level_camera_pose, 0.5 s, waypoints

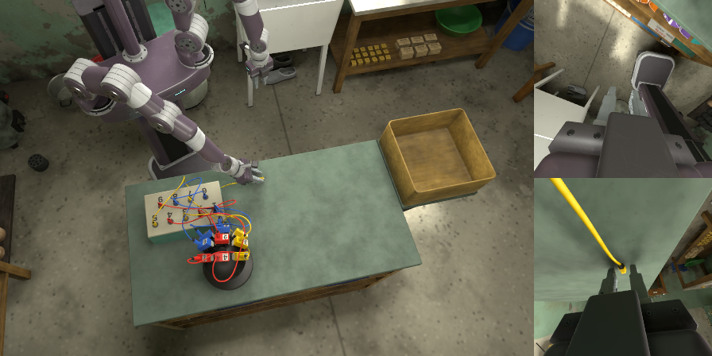R -27 1422 641, 61 79 10, -16 0 99, 26. L -23 1196 947, -1 100 0, -85 -1 -52, 26. Base. Camera 1446, 1 91 41, 100 -1 0
R493856410561579510484500599026 L494799487499600500415499448026 B500500500

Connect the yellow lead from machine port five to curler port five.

R493858410560579510483500599026
